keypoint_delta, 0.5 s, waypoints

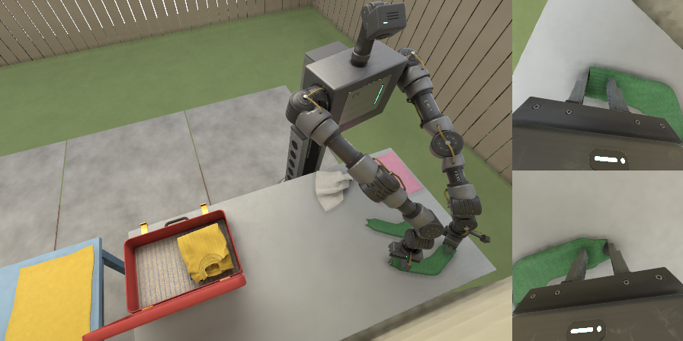R 565 1131 299, -3 99 -12, -96 1 27, 39. L 818 1129 353, 21 94 -25, -76 -1 -65, 35. Base. Camera 1146, -2 82 57, 100 3 0

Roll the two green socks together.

R507503498486501504511500497 L495504496511501509493500493 B500500500
